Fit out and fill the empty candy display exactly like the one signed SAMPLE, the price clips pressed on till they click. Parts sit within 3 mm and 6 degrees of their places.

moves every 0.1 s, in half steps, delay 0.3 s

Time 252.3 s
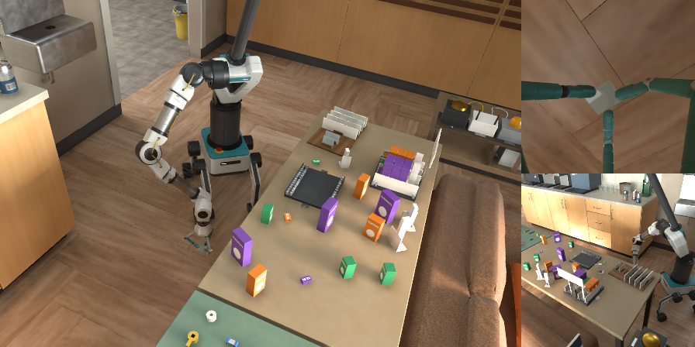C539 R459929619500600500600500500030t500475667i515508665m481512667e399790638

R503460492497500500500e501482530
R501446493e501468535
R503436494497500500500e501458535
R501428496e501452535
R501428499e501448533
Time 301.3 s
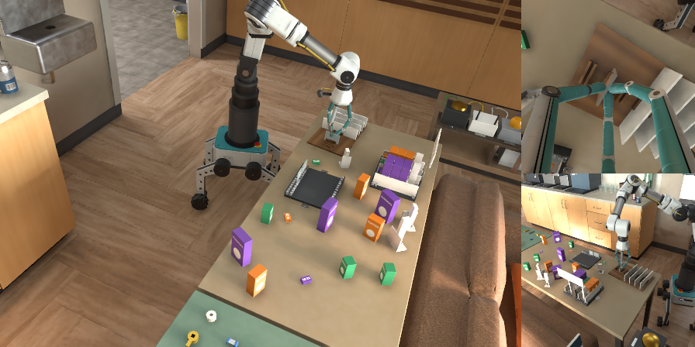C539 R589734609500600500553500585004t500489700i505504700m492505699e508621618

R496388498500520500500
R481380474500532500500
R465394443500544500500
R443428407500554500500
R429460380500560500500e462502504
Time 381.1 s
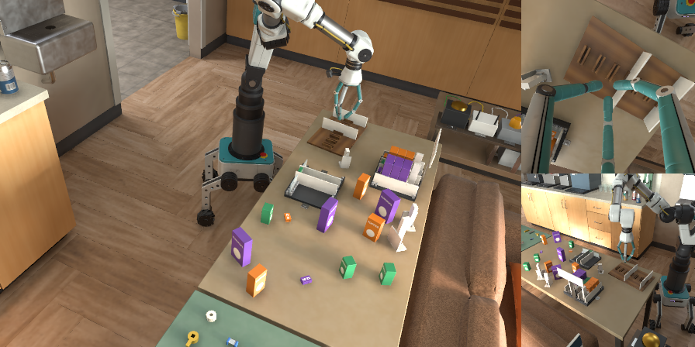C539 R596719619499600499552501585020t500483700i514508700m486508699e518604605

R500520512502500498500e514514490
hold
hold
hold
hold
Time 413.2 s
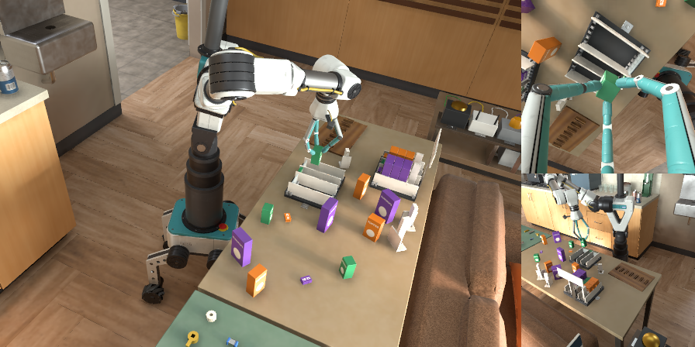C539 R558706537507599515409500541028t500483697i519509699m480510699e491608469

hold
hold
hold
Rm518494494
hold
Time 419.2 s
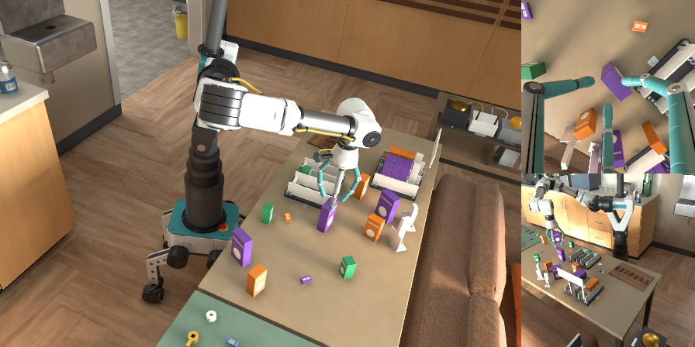C539 R568714481499600501541499591048t500470699i526515700m474515699e483622459

R524544361496594498500e533528491
R515556400498570498500
R509556441498544498500
R502538474
hold
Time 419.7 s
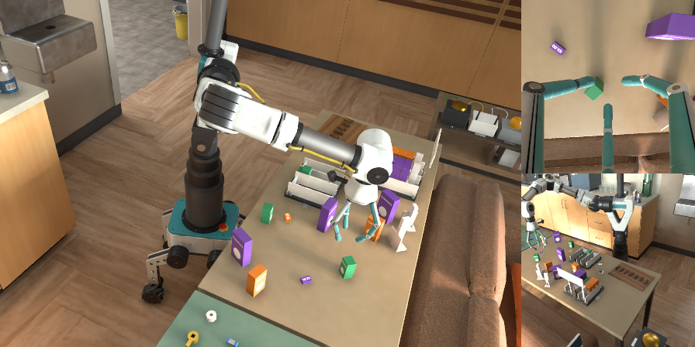C539 R573718450500600501591500541048t500470699i526515700m474515699e487624458

hold
R498500502
R498498502500500500500
hold
hold
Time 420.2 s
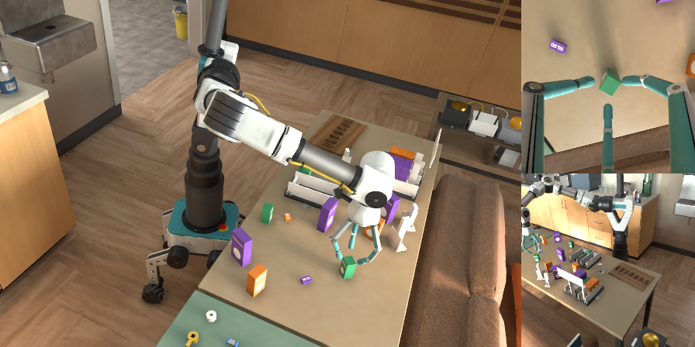C539 R574725445500600500596500528048t500470699i526515700m474515699e488626458

R498510502500504500500
R498524502500506498500
R498534502
R496534502502504498500
R496524502
hold
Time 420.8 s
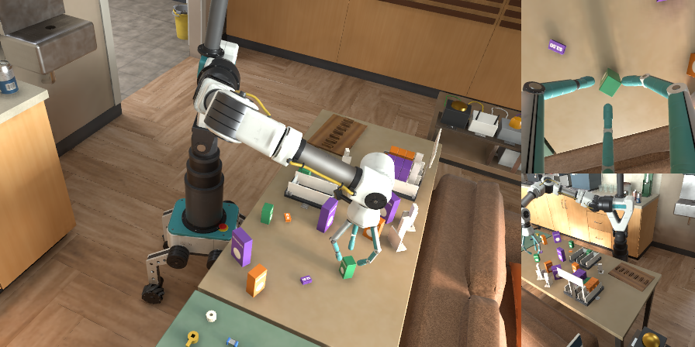C539 R575727445500600500597499526048t500470699i526515700m474515699e489627457

R498504502500500500500
hold
hold
hold
Rt500505500i495497500m505498500
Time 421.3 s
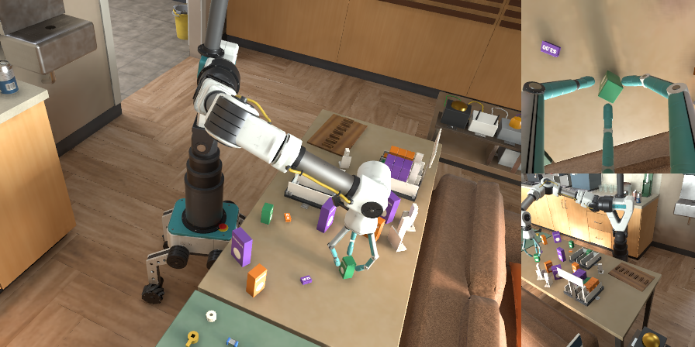C539 R574731445501600501597499525048t500470699i526515700m474515699e489629457

Rt500511500i490494500m510495500
Rt500512500i490494500m510494500
Rt500502500i499499500m501499500
Rt500500499i494498498m505498498
Rt500504497i488495495m511495495
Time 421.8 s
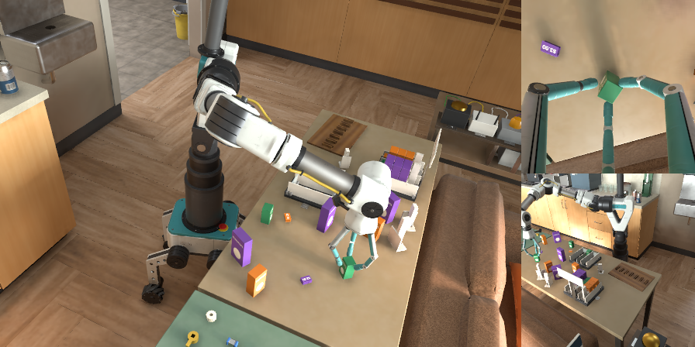C539 R575731445501600501597499525032t500480699i521511700m479511700e489629457

Rt500510496i482491493m517491493
Ri483492494m517492494
Ri484493495m516494495
hold
R496488504500498500500m516494495
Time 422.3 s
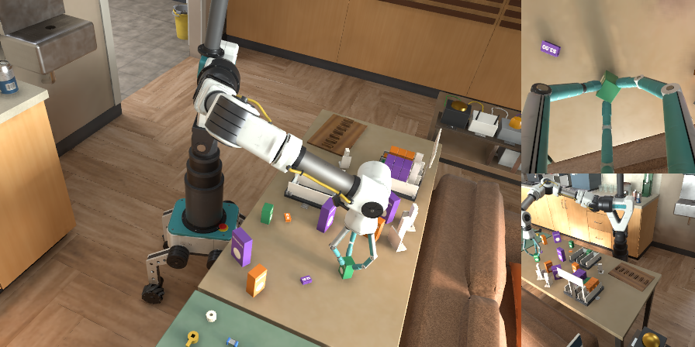C539 R575731445501600501597499525028t500482697i520509699m480509698e489629457

R496472504500496500500
R497442508500482500500
R497406514502462498500
R495382537502440498500
R490376569504424496500
R483392604504412496500i483494494e466488503
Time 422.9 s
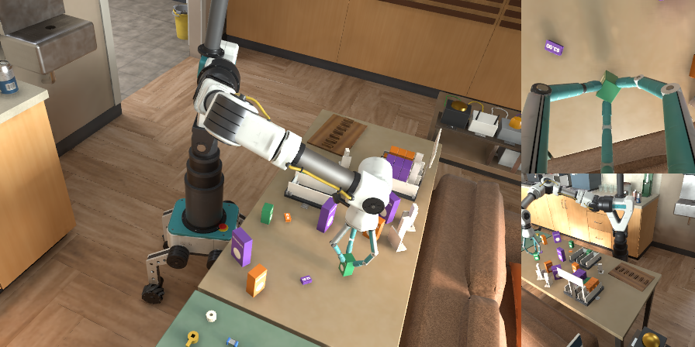C539 R574725445501600501595499532028t500482697i520509699m480509698e488627457

R481418632505402493500
R479444650505396493500
R478460659505392492500
R476468665503390490500
R476472665503388490500
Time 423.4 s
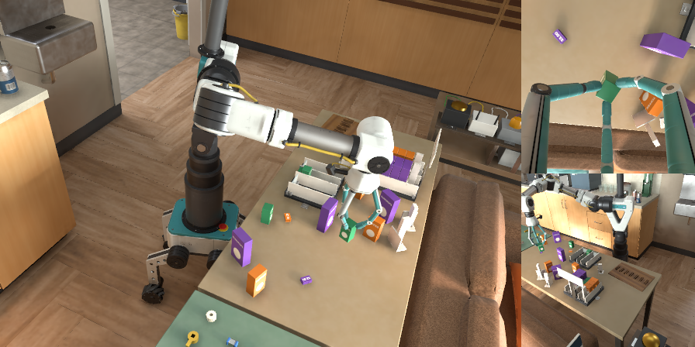C539 R573707461503600505567495574028t500482697i519509698m480509698e482623458

R476472665503386488500i483495495m517495495
R476474665505386488500
R476472665505388486500
R476472667505392486500e533488509
R478482665503396484500e541484512
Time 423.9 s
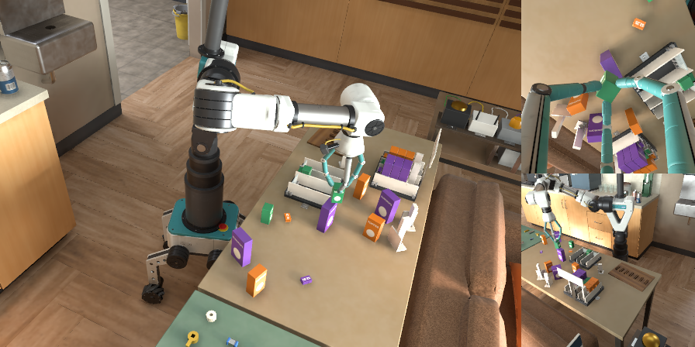C539 R569701496504599509491491599028t500483697i519509699m480509698e481622459

R478498665503400484500
R479532644503406484500
R482570614503414486500
R487590575503430488500
R494586541503452490500
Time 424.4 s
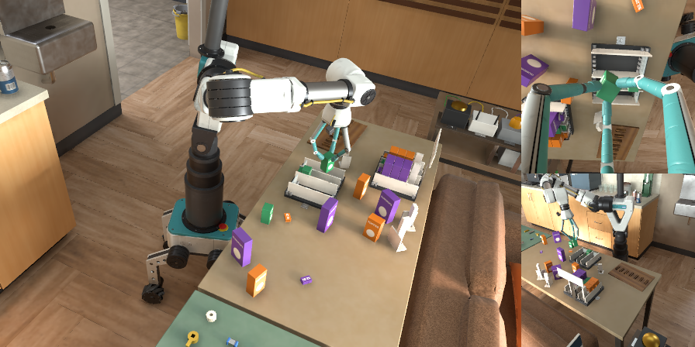C539 R565699527506599514429495570028t500483697i519509699m480509698e490616463

R496562520501472494500
R497534508502488496500
R496514504
hold
hold
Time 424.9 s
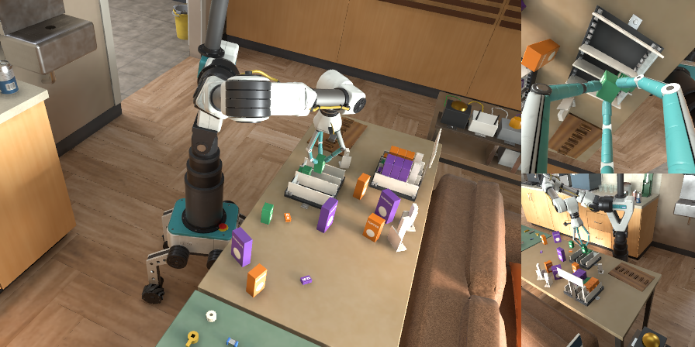C539 R563713536507598517410499543028t500483697i519509699m480509698e498619464

hold
R494506505500498500500t500505499m518496495
R491512507498496500500
R489518507
R491516507i482495495
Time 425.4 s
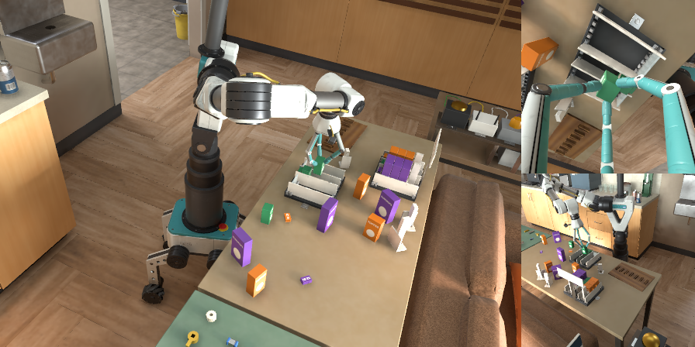C539 R563714537507598518410499543028t500483697i519509699m480509698e497620463

R490510501
R492504497
R494502497i482495494m517495495
hold
R498502502498500502500
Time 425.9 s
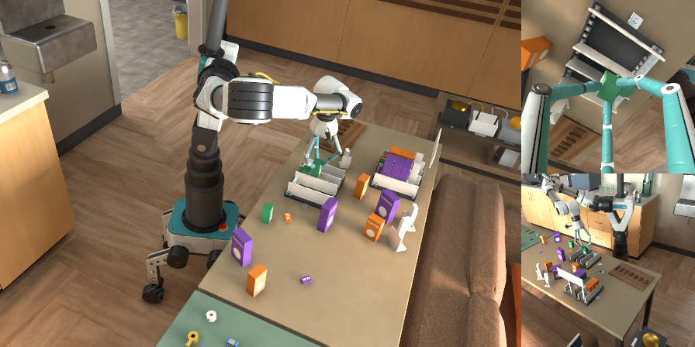C539 R562717537507598517409499541028t500483697i520509699m480510698e498620463

R501506508494500505500
R503510514487500507500
R508518521479500510500
R508526525475500512500e584450569
R506532524475500510500e584462567
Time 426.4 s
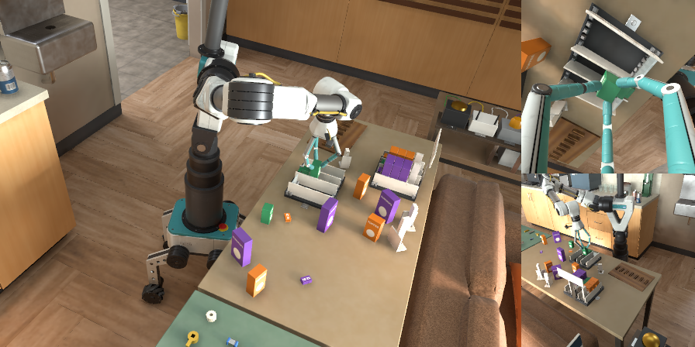C539 R561719537505599515409498541028t500483697i520509699m480510698e500618465

R504536518483500508500
R501538510e548510520
R499534506i481496494e530526499
R496528504e519532488
R496518502m518495495e511526489
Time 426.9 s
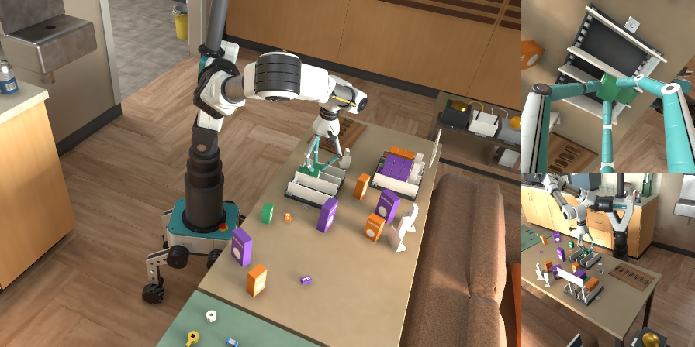C539 R562725539498600501409498542028t500483697i520509699m480510698e515611477

R496510502t500504499i486496496m514496496e505518492
Rt500501500i495499499m505499499e501512494
R498500502t500499500i501500500m499500500
Rt500498500i501500500m499500500
R498498502498500500500t500498500i501501500m499501500
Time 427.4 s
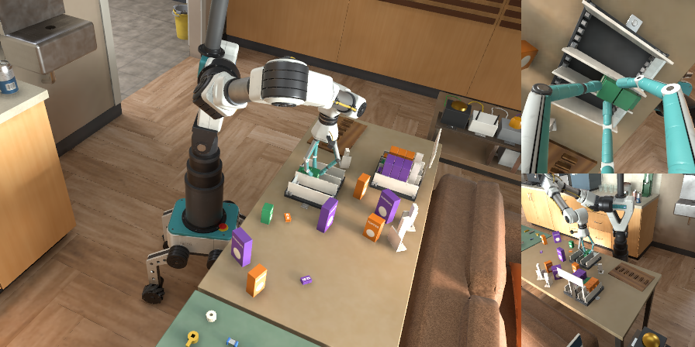C539 R562729540498600500409498541029t500483697i520510699m480510699e518614476

Rt500497500i501501500m499501500
Rt500496500i503502500m497502500
hold
Rt500496501i502502500m499502500
Rt500496501
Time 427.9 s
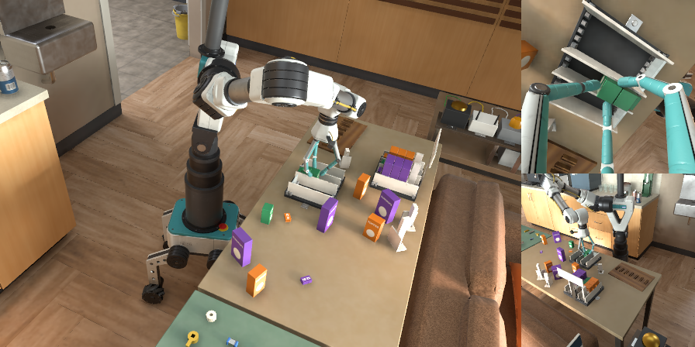C539 R562729540498600500409498541036t500479697i523512699m477512699e518614476

Rt500495501m500501500
Rt500497501i501501500
Rt500498501
hold
Rm499501500
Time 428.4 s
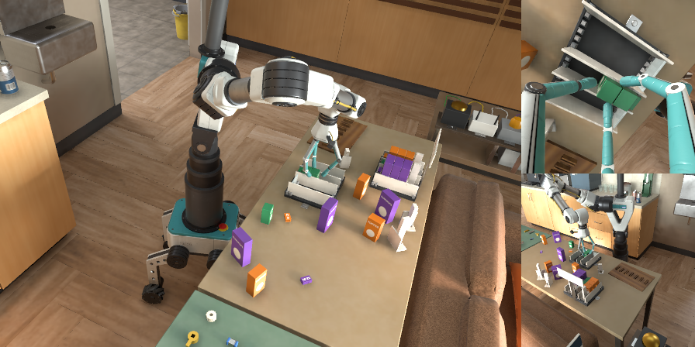C539 R562729540498600500409498542044t500472699i525514699m475514699e518614476

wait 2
R498480502
R498460498502496500500t500502500i498499500m502499500
R496428476506478501500
R491410445510456501500t500506498i492496498m508496498
R483424401514434503500t500502500i498499500m502499500e382584396
R478452363518420500500t500504499i495498499m505497499
R474482340522410500500t500498501i502502501m498501501
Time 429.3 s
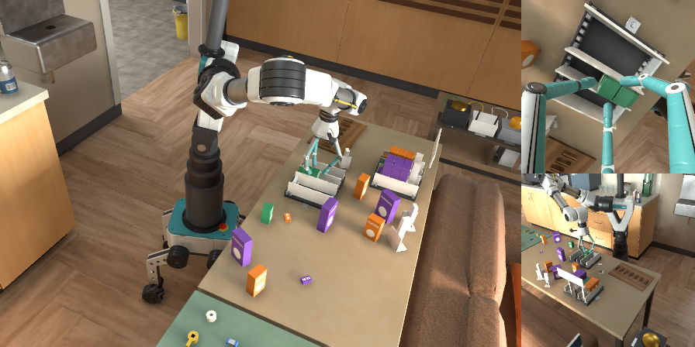C539 R562723538498600501407498537041t500473699i524513699m476513699e511615472

R473496328524404498500i502501501m498501501
R471502326526398496500
R471504326527394492500
R471506326529392487500
R471506326531390483500
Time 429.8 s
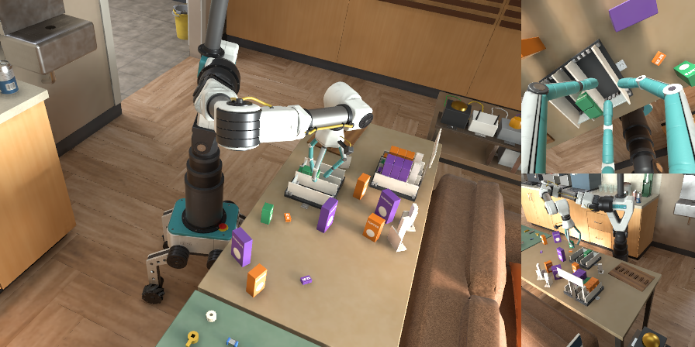C539 R558715511495599513402497483037t500475699i521512699m478512699e486641452

R471506324530392479500
R471504324532392477500
R471504324532396475500
R471504324532398473500
R471512326531404469500
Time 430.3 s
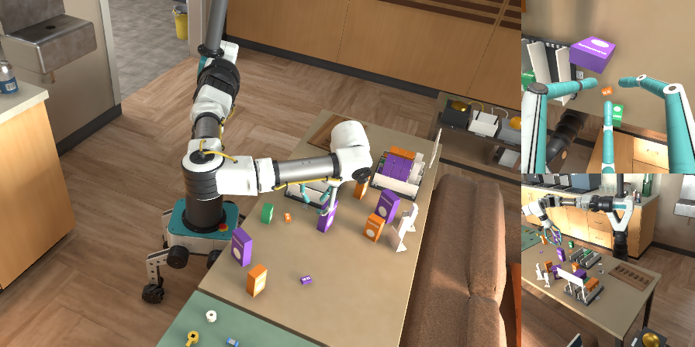C539 R553716478490595529437516424038t500475699i522512699m478513699e473666448

R473526334531410469500e540436500
R478560367529418467500e550440502
R486594409525428470500e556456503
R492600451518446476500
R496584478511466483500
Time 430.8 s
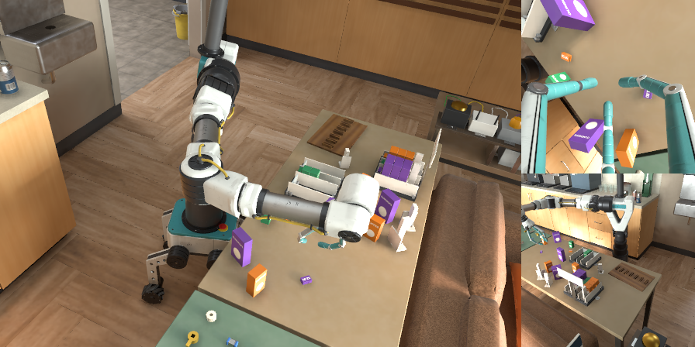C539 R547719446484589543499543410038t500475699i522512699m478513699e476661448

R497552494503482492500
hold
hold
hold
hold
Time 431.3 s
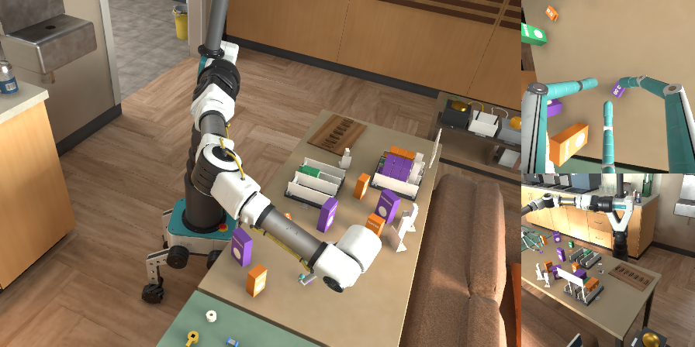C539 R546735437482586547530551419038t500475699i522512699m478513699e482658449

hold
R494510505500500498500
R493522507
R493534507
R494532505
R494522505
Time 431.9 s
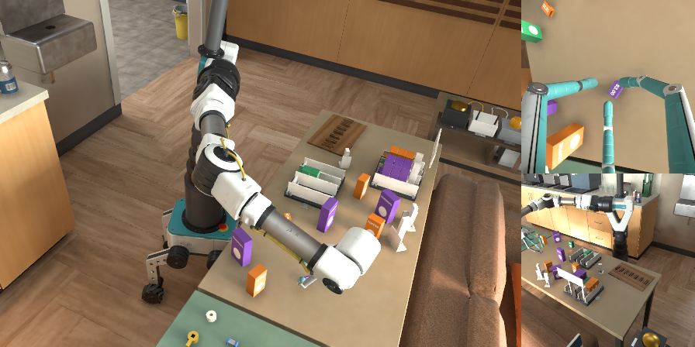C539 R546737438482587547531550419038t500475699i522512699m478513699e482659449

hold
R496502504
hold
hold
hold
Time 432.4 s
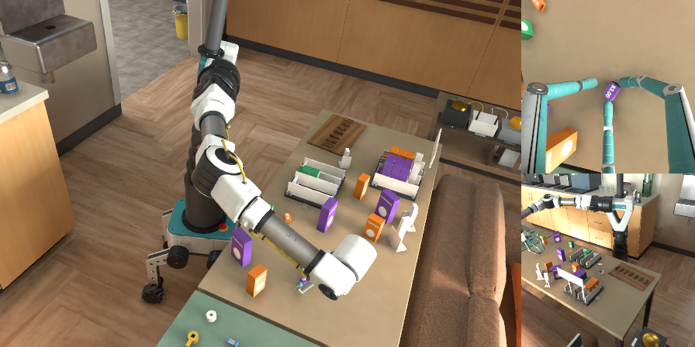C539 R546742438482587547531550419038t500475699i522512699m478512699e482659449

Rt500504500i496498500m504499500
hold
Rt500504500i496498500m504498500
Rt500504500i500501500m500501500
Rt500504500i500501500
Rt500504500
Rt500504500
Rt500504500
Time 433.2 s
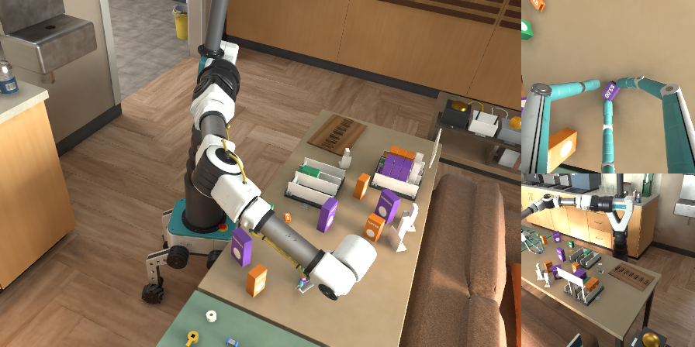C539 R546742438482587547531550419029t500482699i519511699m480511699e482659449

Rt500504500
Rt500504500
Rt500504500
Rt500504500
Rt500504500
Rt500504500
Rt500504500
Rt500504500
Rt500501499i496498499m503499499
Rt500504498i490495497m509495498
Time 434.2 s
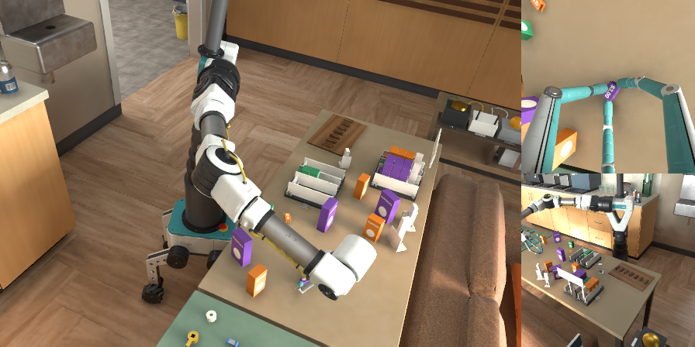C539 R546742438482587547531550419021t500495699i519511699m480511699e482659449

R497488506500498498500t500504498
R501474510t500505498i490495497m510495497
R512456527499496492500t500506498i489496497m512496497
R533440555499494484500i487496496m513496496
R554434586496488474500t500502499
R570436608493484466500i486497496m514497496
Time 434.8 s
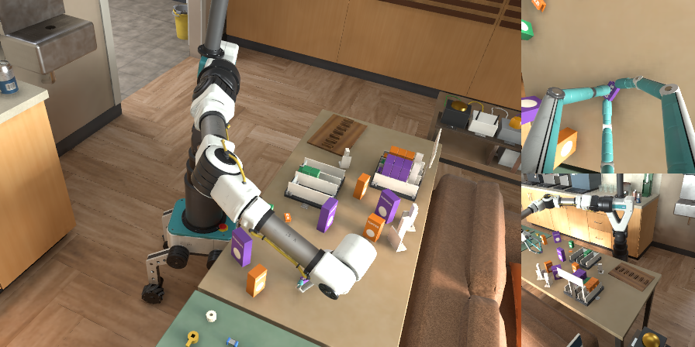C539 R547741438483587547532550419015t500499697i518508699m481509699e481659449

R581444621493482461500
R586450629490480457500
R588454633490480455500t500501500i486498496m514498496
R588454635488478453500
R588456635486478453500
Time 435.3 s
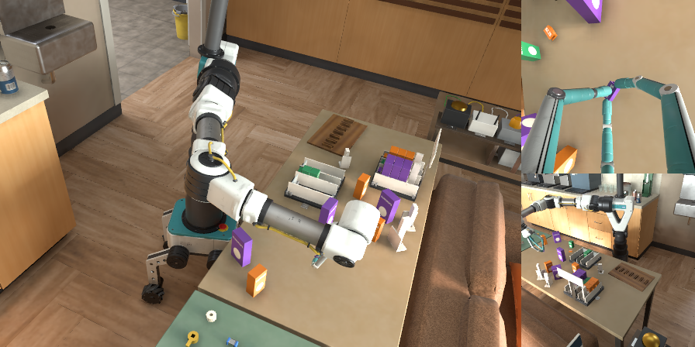C539 R559730455495590542547539421014t500500697i517508699m481509699e475663448

R588458633484476453500
R588458633482478455500i486499496e528458502
R590458633480478458500e541444506
R588458633480480460500t500500501
R586460629483482463500m514498496
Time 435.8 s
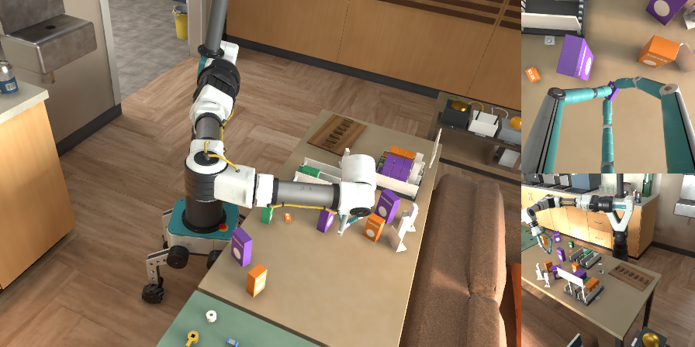C539 R578722479517592534567514427014t500499697i518508699m482509699e477659449

R574464614485484469500
R558472587490488479500
R537482557493492487500i486499496m514499496
R519490532497496492500t500499500
hold
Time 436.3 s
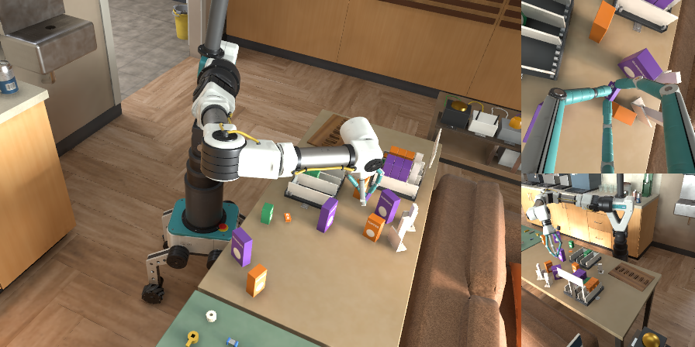C539 R596715502535590526576488436014t500499698i517509699m482509699e489644452

R501496506
hold
hold
B499503498
B494510492
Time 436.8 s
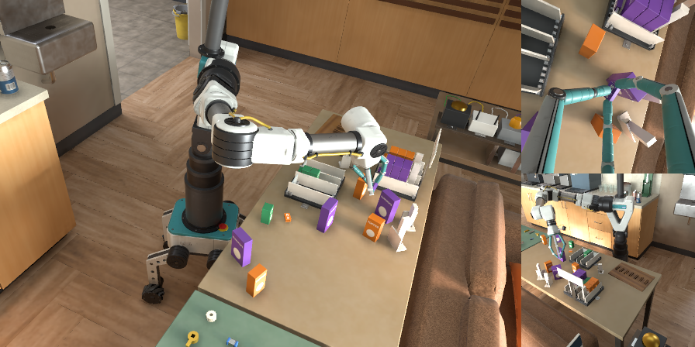C539 R600714508538589525577484439015t500499698i517509699m481510699e491641453

B488521483
B482532475
B477542467
B472549461
B469555456
